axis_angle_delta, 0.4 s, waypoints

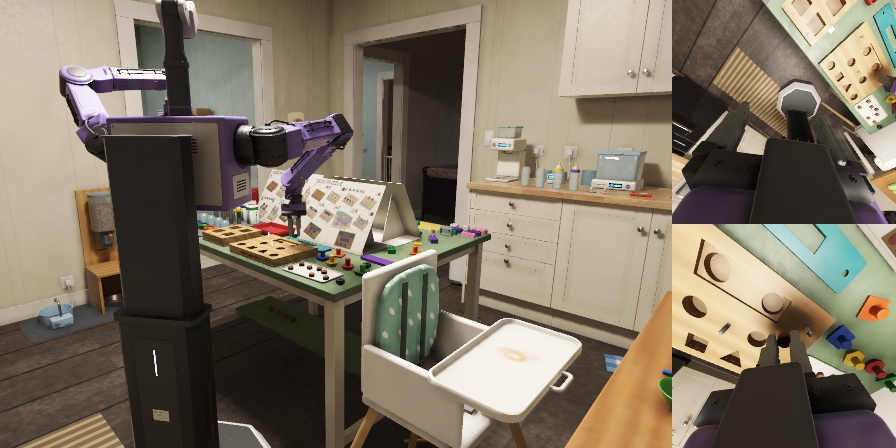R 516 -179 93, -1 -1 -100, 18 -98 0, 19. L 474 252 461, 0 0 -100, 0 -100 0, 94. Base. Camera -1061 -642 504, 96 18 -22, 18 -98 0

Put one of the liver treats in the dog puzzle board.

right position: 3.7 1.8 -4.3; rotation: 0.38 -0.92 0.00 0.7; gripper: 1.6
left position: 0.1 0.0 0.0; rotation: -0.43 0.90 0.07 0.1
base: 0.0 0.0 0.0
